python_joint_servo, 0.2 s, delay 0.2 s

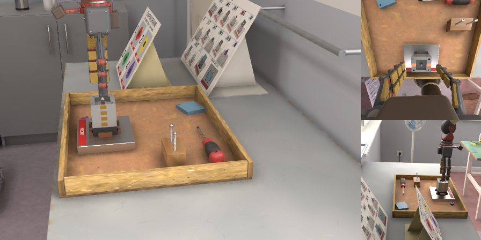R joints -22 21 33 101 1 24 11, 490 190 145, 0 0 -100, 18 -98 0, 90. Torso joints 352. Base. Camera 616 -842 494, 5 92 -40, 100 -5 0
arm.servo_j([-0.388, 0.372, 0.583, 1.771, 0.009, 0.410, 0.197])
arm.gripper.move(0.090)
torso.move(0.352)
base.move(0.000, 0.000, 0.000)

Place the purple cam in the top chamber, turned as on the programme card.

arm.servo_j([-0.464, 0.355, 0.587, 1.780, 0.003, 0.418, -0.419])
arm.gripper.move(0.036)
